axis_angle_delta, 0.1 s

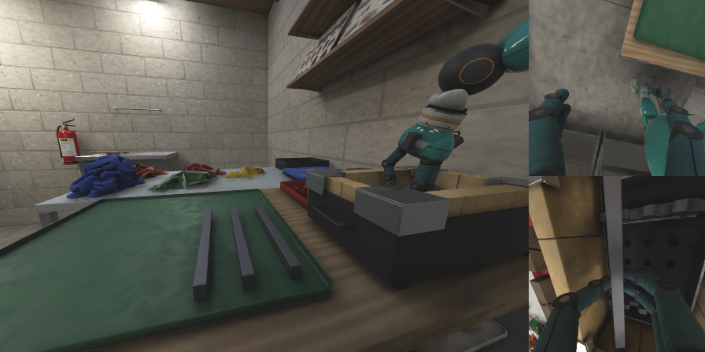R 412 -486 99, 38 -8 -92, -90 19 -39, 10, tips 0 -14 144, 12 14 147, -12 14 147. L 301 364 304, 0 0 -100, 0 -100 0, 126, tips 0 75 145, 12 -74 147, -12 -74 147. Base. Head -26 12. Camera 188 -41 209, 88 -43 -20, -43 -90 0

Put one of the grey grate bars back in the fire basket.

right position: 0.4 -0.2 -0.2; rotation: -0.94 -0.33 0.00 0.7; gripper: 0.0; thumb: 0.0 3.1 -2.0; index: 0.0 -2.7 -1.4; middle: 0.0 -2.8 -1.5
left position: 0.0 0.0 0.0
base: 0.0 0.0 0.0
head: 0.1 0.0
